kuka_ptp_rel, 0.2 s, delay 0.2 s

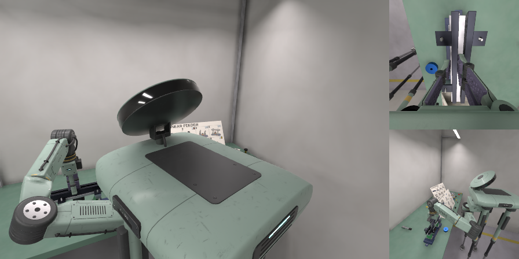R joints -89 108 66 112 -117 -104 74, 579 183 1008, 0 -1 -100, 97 -26 0, 15. Torso joints 605. Base. Camera -350 326 1580, 69 -64 -33, -67 -74 3

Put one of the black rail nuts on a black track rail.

PTP_REL {A1 -0.32, A2 0.59, A3 -1.28, A4 -0.03, A5 -0.69, A6 -0.54, A7 -0.73}
GRIP(15.2)
